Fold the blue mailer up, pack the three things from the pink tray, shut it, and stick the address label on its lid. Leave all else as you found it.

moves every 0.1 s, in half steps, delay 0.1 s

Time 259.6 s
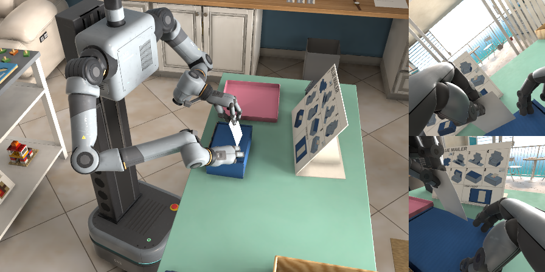C540 R519780555510574567599487499061t518508623i527585624m506586625r487540566e401743510 L526754573540591487414542527000t517460623i524450625m506448624r486457556e495749672

R500516500
R499518502
R499520502t497498500m500501500
R497522501
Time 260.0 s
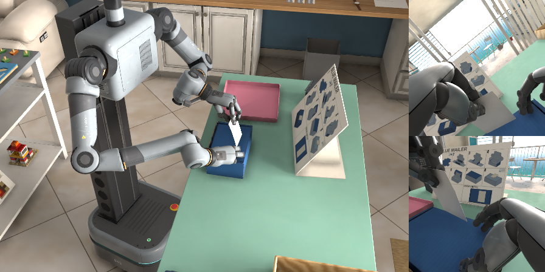C540 R519780555510574567599487499062t518507623i527585624m506586624r487540566e402743510 L525754573540591487414542527000t517460623i524450625m506448624r486457556e495749672

R499522502t496498500
hold
Rt495499501m500500501
hold
hold
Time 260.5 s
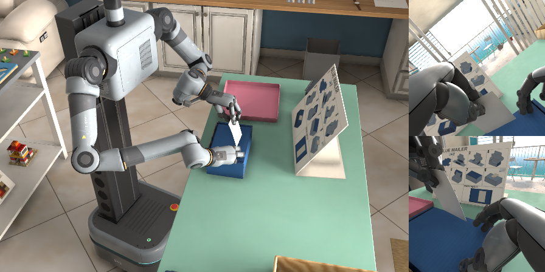C540 R519780555510574567599487499062t519507623i527585624m506586624r487540566e402743510 L525754573540591487414542527000t517460623i524450625m506448624r486457556e495749672

Rt494499500 L502516501499500494500
L499532502497500489500
Rt494500499 L499538502497500489500
Rt493500499 L496536500496500491500
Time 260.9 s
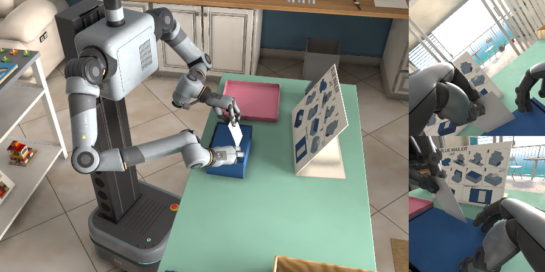C540 R519780555510574567599488499062t519507624i527585624m506586625r487540566e402743510 L525757573544589486415546527000t517460623i524450625m506448624r486457556e494749673

L486534503496500491500
L478532505497500489500
Rt492501499m500500501 L474530505497500489500t506470486m500509495e492502509
R496524502 L475532503496500491500
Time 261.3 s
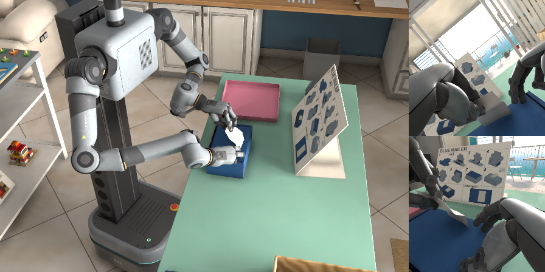C540 R519780555510574567599487499062t518507624i527585624m506586625r487540566e402743510 L522764574551585484420553526000t517460623i524450625m506448624r486457556e491750677

L479532504496500491500t506471486
Rm500499500 L483534504498500492500
Rt492501499 L487534502497500493500
Rt491501499m500498500 L490536501499500494500
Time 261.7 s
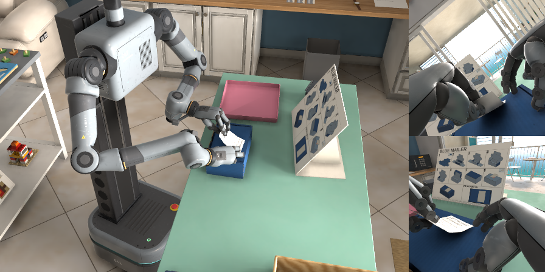C540 R519780555511574567599487498062t518508623i527585624m506586625r487540566e401743510 L516770575557580482424560524000t517460623i524450625m506448624r486457556e489751678

L490534501499500494500
Rt491502500 L490532501499500494500
Rm500497501 L494520501
Rt490502500 L500508500
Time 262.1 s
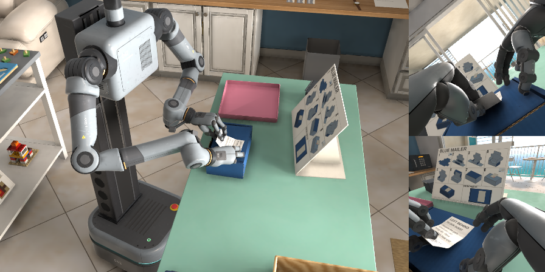C540 R519780555511574567599487498062t518508623i527585624m506587624r487540566e402743510 L513777576561577480427564524000t517460623i524450625m506448624r486457556e486752678

hold
R499524502
Rm500496500
hold
Rt490503499 L507502497
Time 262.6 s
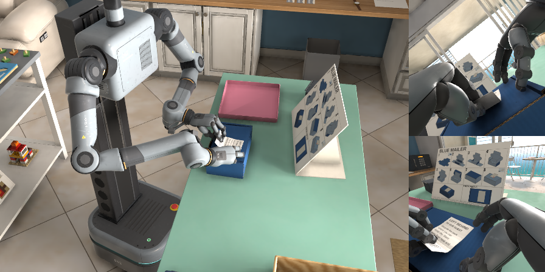C540 R519780555510574567599488498062t518508624i527585624m506586625r487540566e402743510 L513778576561577480427564524000t517460623i524450625m506448624r486457556e486752679

L508504495
Rt489503499
Rm500496500
Rt489504499
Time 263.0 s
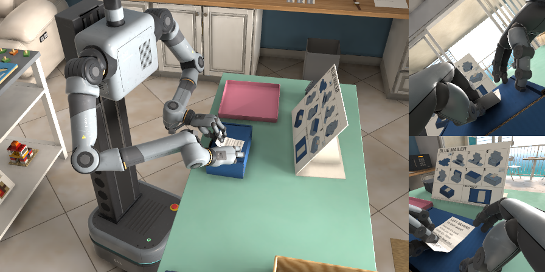C540 R519780555510573567599488498062t517508624i527585624m506586625r487540566e402743510 L513778576561577480427564524000t517460623i524450625m506448624r486457556e486752678

hold
L506502499500498500500
L508502498500492500500
L509502496500488500500e496508479
Rt489504499 L509502496500486500500e496508476
L508502495500488500500
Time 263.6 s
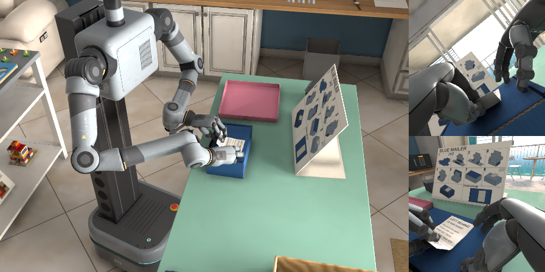C540 R519780555510574567599488498061t517508624i527585624m506585625r487540566e402743510 L514778576562576483426565520000t517460623i524450625m506448624r486457556e485753676

L507502497
L504502498502498501500
Rm500496499
Rt489505499
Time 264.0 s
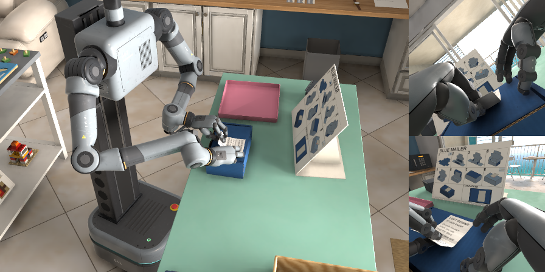C540 R519780555510573567599488498061t517508624i527585624m506585625r487540566e402743510 L515778575563576487425565516000t517460623i524450625m506448624r486457556e485754673

L508500498500500507500t504480492i499513495m500506497
Rm500498500 L518496497505500531500t501495499i500503499m500501500
L525494494510500553500t500501500i500499500m500499500
Rm500499500 L526494492512500561500t500501500m500498500e502504482
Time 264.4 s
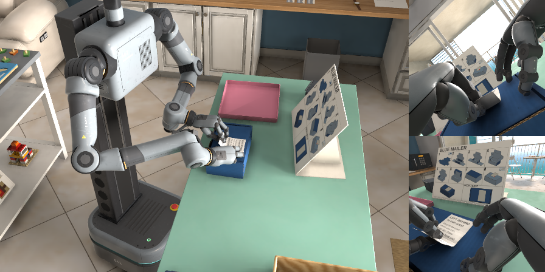C540 R519780555509574567599489498059t517509624i527585624m506583624r487540566e402743510 L516778575556582488419557516000t517461623i524450625m506448624r486457556e484754673

Rm500499501 L525498494513500562500t500502499i500498500e507504474
Rm500500501 L523504493513502562500t500502500i500497501m500497500e506504466
L520508494512502561500t500507500i501491500m500493500r500501502e505504458
Rt489504499 L516510493512500561500t501514500i501487500m500488500r500501505e507504450
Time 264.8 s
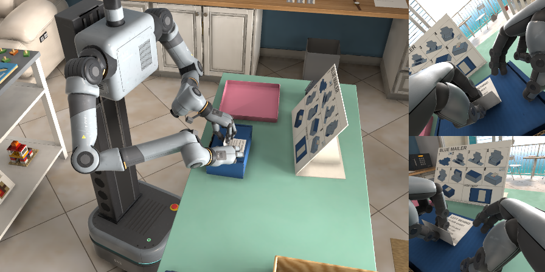C540 R519780555510574567599488498059t517509624i527585624m506583624r487540566e402743510 L519778575513599498403513520000t516463623i524447626m506446624r486457556e485755668

Rm500501501 L510510492510500556500t501518500i501486500m500486501r500501505e510502450
L505506491506500532500t501517499i501489499r500501505e505500468
Rm500502501 Lt502512499m500496500r500501505
L503506499502500501500t501508499i501493500m500498500r500501504
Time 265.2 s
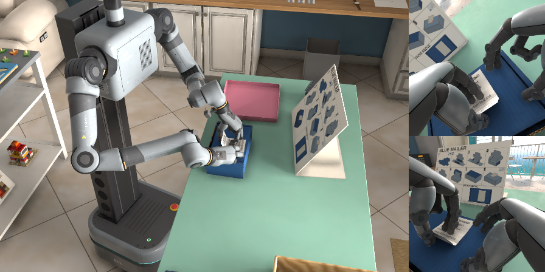C540 R519780555510573567599488498059t517509624i527585624m506583624r487540566e402743510 L520779574477597504405477520030t517479623i525435625m506431624r487458562e486756659

Lt500504500r500501503
Rt489503499m500502501 Lt500491501i500502500m500502500
Rt489502499 Lt500478498i499508499m500507498r500500498
Rm500502500 Lt502469494i499513497m500512496r500500497
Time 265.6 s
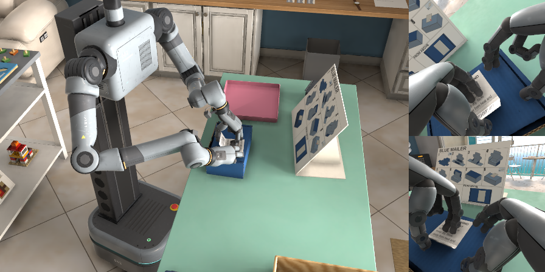C540 R518780555510573567599488498059t517510624i527585624m506584625r487540566e402743510 L520780574477597505405476520041t518486623i526429624m506430624r487460566e486756659

Rm500502500 L506504499t499500501i500497501m500497501r500500499
Rm500502500 Lr500500502
Rt489500498 Lr500500503
hold
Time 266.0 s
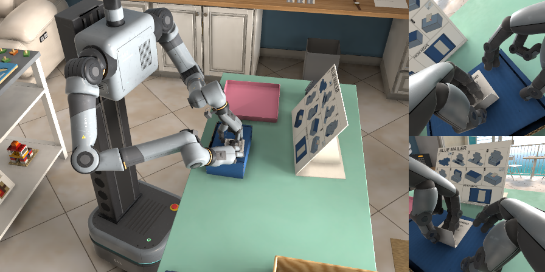C540 R519780555510574567599488498058t517510624i527585624m506585624r487540566e402743510 L520780574477597505405476520022t517471623i525433624m506432624r487460565e486756659

Rm500502501 Li500497500
Rt490499499
L504506498i500497500
Rt490498500m500501501
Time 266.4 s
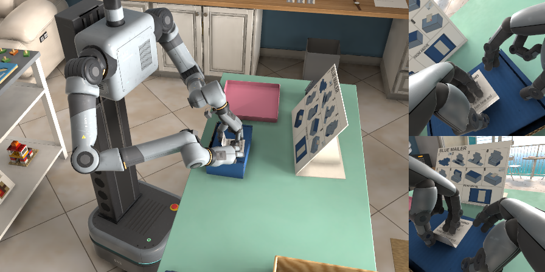C540 R519780555510574567599488498059t516511623i527585624m506586624r487540566e402743510 L520780574477597505405476520030t516477624i526431624m506430625r487460567e486756659

L504508498
Rt490497500 Li500497501
Li500496501
Rt490496499m500501500
hold
Rt490495499 Li500495501
Lm500499500
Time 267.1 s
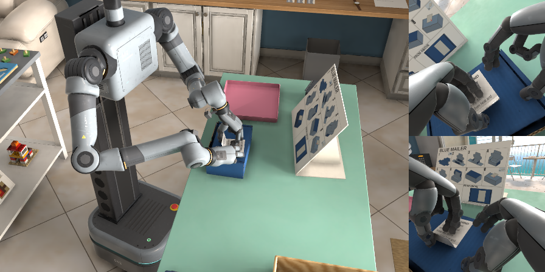C540 R519780555510574567599488498058t516510624i527585624m506585625r487540566e402743510 L520780574477597505405477519029t516477624i525432624m506430624r487460567e486756659

Rt490495499 Li501494501
Rt490494499 L501508498i501493501m500498500
L496506500t500506500i501487501m500492500
Rm500501500 L490506501t500511500i502479500m500485500
Rt490493499 L487506502t500515500i502474499m500484500
L490506501i502475498m500487500
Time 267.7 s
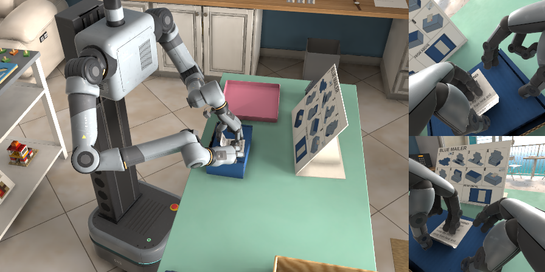C540 R519780555510574567599488498059t516510624i527585624m506585625r487540566e402743510 L519780574477597505405477519037t516480624i526428624m506426624r487460567e485756660

Rt490492498 L493508500i502480498m500490500
Rm500499500 L494510501
L497510501
Rt491492498 L500510500i501494500m500499501
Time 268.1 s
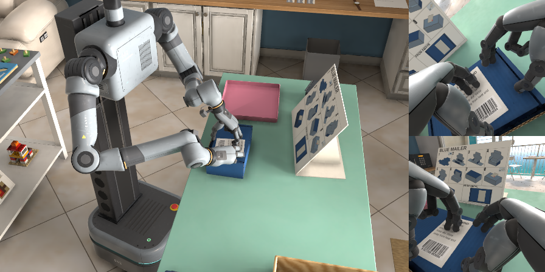C540 R519780555510574567599488498059t516510623i527585624m506586625r487540566e402743510 L516779575478597504405478520068t516493624i528407623m506410624r487460567e484756660

Rt491492499 Li500497500m500501501
Rt491492499 Li500499501m500502501
Li500501501m500503501
Rt491492499 Li500502501
Li500504500m500503500
Li500505500
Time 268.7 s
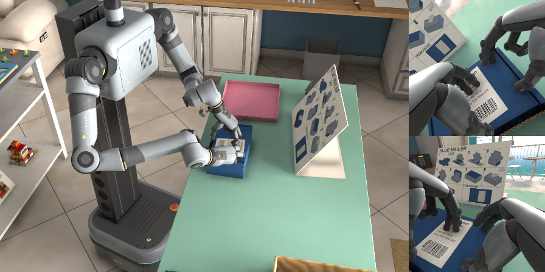C540 R519780555510574567599488498060t517509623i527585624m506585625r487540566e402743510 L516778574478598504404478520068t516493624i528406624m506411625r487460567e484756660

Rt491491499 Li499506500
Rt491492499 Li499507501
L489510495i499508501
L470508488502502504500i499509501
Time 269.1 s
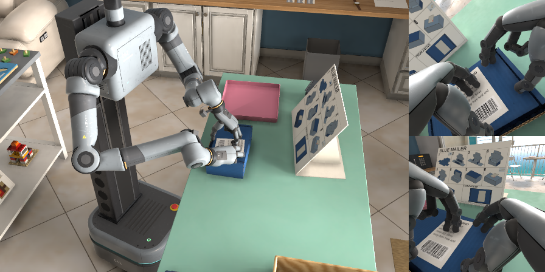C540 R519780555510574567599488498060t517508623i527585624m506584625r487540566e402743510 L516779574478598504404478520066t516493624i528409624m506413625r487460567e484756660

Rt491493499m500501500 L455506486501504506500i499508500
L449506492
L453504504
Rt491494499m500502500 L457504513i500498500m500503500
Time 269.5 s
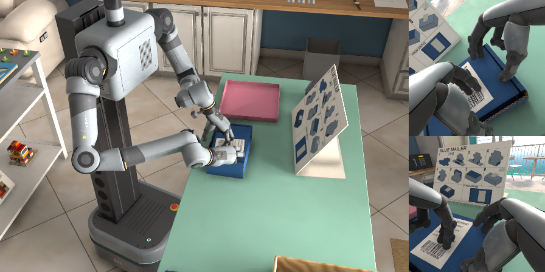C540 R519780555510574567599488499061t517507623i527585624m506584624r487540566e402743510 L507779573478597505405477521064t516493624i527418625m506409625r487460567e482758659

L470508526i500497500m500510500
Rt491497499 L488510542i500497500m500517500
L511508544m500520499
Rt489501499m500502501 L533508534m500522499
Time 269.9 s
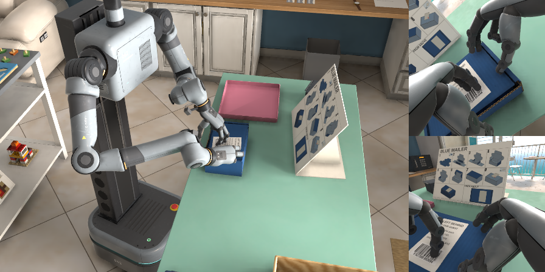C540 R519780556510573568599488499065t518504624i527585624m506584624r487540566e402743510 L503778577478597504405478523069t516493624i527415625m506400625r487460567e478759664

R501522491t488501499 L550508521m500522498
Rt487502499m500502502 L558508512m500518498
L561508507m500512497
Rt484499498m500499501 L563508504i501494500
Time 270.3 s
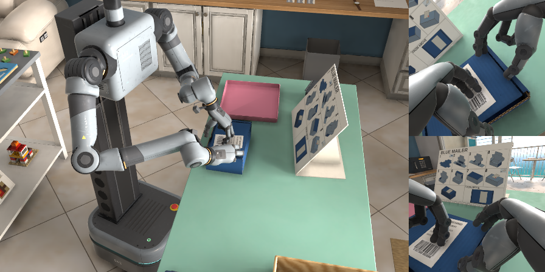C540 R519780557512572568599487497061t521510624i527585624m506589625r487540566e401744511 L511779579476597504406475524056t516493624i526421624m506421625r487460567e480758666

Rt483495498m500495500 L564508502504494498500i501489501m500502498
Rt481490498m500494500 L567508499i501485501m500498498
R495522485t480485498m500494500 L559506492i502482501m500495498
Rt491489499m500495500 L540508477i502482501m500496499
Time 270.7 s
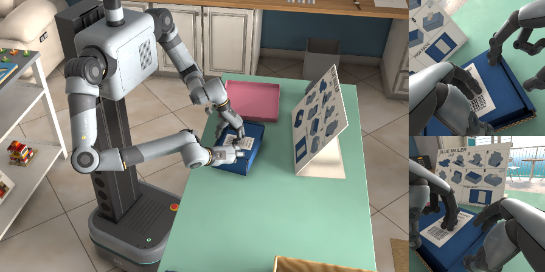C540 R519781555512573567599487498060t509511623i527585624m506589625r487540566e402744511 L522780578476597504406476522054t516493624i526423624m506422624r487460567e484756663

Rt508499501m500493500 L520506463i502480501m500496499
Rt512502501m500492499 L498508457i502481499m500495500
Rt509503501 L479510466i502483498m500495501
Rm500491499 L461510483i501487498
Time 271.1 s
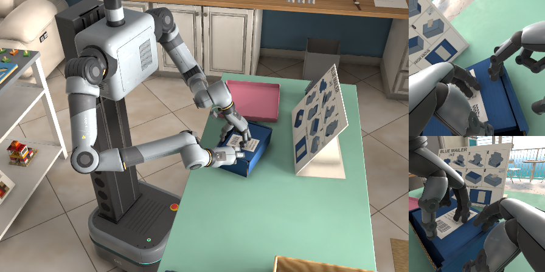C540 R519781555512574566599485498064t514507623i527585624m506589624r487540566e401744511 L525779571478597504405477521063t516493624i527410625m506417623r487460567e488755657

Rm500491500 L452508499i500495500
Rm500490500 L446508504i500503501
L457506504i499509502
Rm500490500 L477506503i499512502
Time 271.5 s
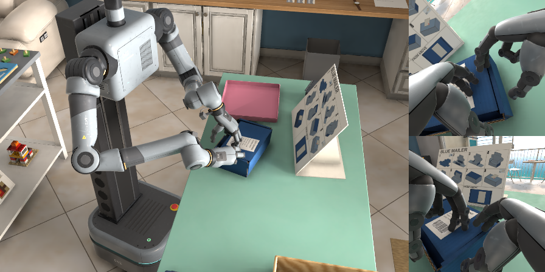C540 R519781555512574567599485499062t516508624i527585624m506588624r487540566e401744511 L515779571478597504405478521070t516493624i529400623m506414624r487460567e484757657

Rm500489500 Li499512501
Li499511501
Rm500489500 Li499510500
R496506502500504507500m500489500 L511496505501504503500i499507500
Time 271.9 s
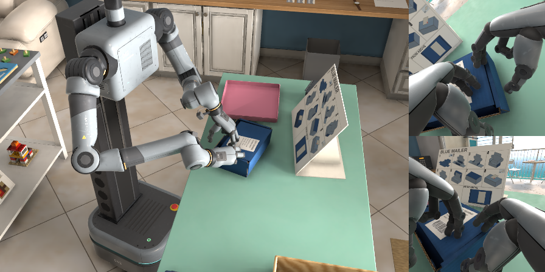C540 R519781555512574567599485499062t516508624i527585624m506587624r487540566e401744511 L514779571477597505405477521064t516493624i527412625m506414624r487460567e483757657

R497488505500514507500 L534480514502512501500
R501480510501524506500m500490500 L555474522500518500500i500499500
R504482512501532503500m500496500 L568480527500522500500i500497500
R508490514500534500500m500505500 L571488529500522500500
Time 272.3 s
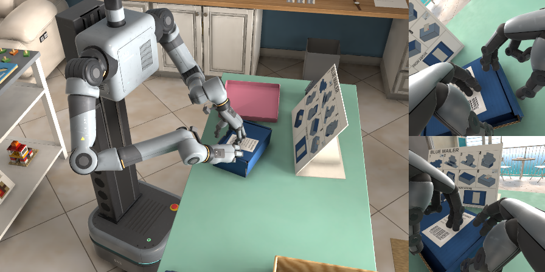C540 R520778556518574565598488486056t516508624i527585624m506576625r487540566e399746513 L522776574477597507408476530061t516493624i527417625m506414624r487460567e486756659

R509494512500534500500m500508500 L569496528500522500500i500498500
R508502510500532500500m500507500 L563504524500520500500
R505510508500524500500m500504500 L551510520498516499500
R502516504500514500500 L537516513498510499500
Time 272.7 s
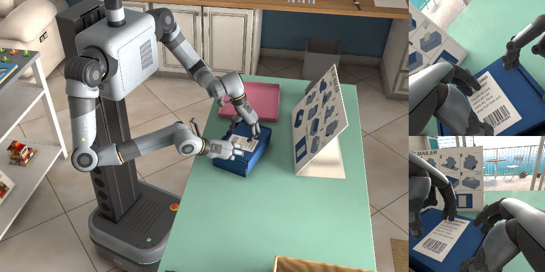C540 R522778558533574559592488464060t516508624i527585624m506584625r487540566e395755528 L536775580478597511414475544062t516493624i527414625m506414624r487460567e492752664

R502520501 L516522505
R500520500500502500500 L504518500
R498512499500502500500 L498510499501500498500
R498512499
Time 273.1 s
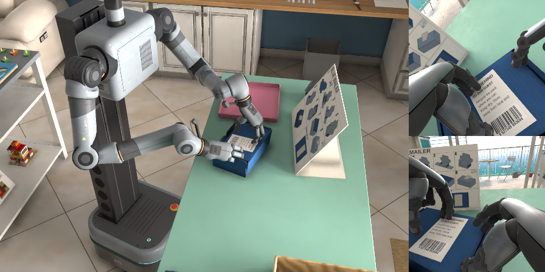C540 R522780558536573558591488460061t518508624i527585624m506585625r487540566e394758534 L539779581479597511415476547062t516493624i527414625m506414624r487460567e493751666

Rt499500500
hold
R500514500
R500518500t498500500
R500520500m500499500
R500522500
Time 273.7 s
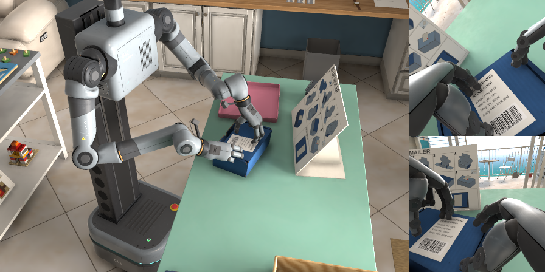C540 R522780558536573558591487460060t518509624i527585624m506586625r487540566e394758534 L539779581480597512415477547062t516493624i527414625m506414624r487460567e493751666

R500524500t497500500
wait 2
R502524501t496500500
hold
Rt495500500
Li500501500
L501504494
L497506482
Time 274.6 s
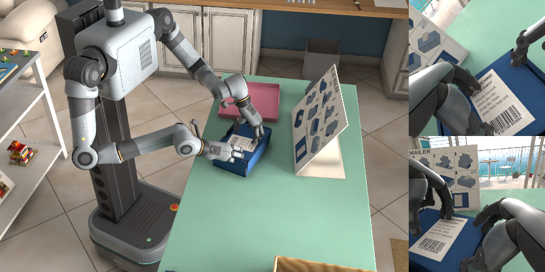C540 R522780558536573558591487460061t518508624i527585624m506585624r487540566e394758534 L539779581480597512415477547062t516493624i527414625m506414624r487460567e493751666

Rt494500500 L493506472
L490506470
R500524500m500499501 L487506476i500498500
L482506487
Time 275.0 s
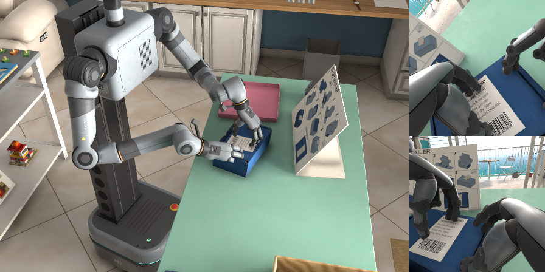C540 R522780558536573558591487460061t518508624i527585624m506585624r487540566e394758534 L537779577480597512415477547061t516493624i527416625m506414624r487460567e493752663

Rt494500500 L477506500
Rt493500499 L476506513i500498500
Rm500499500 L476506520
L475506522
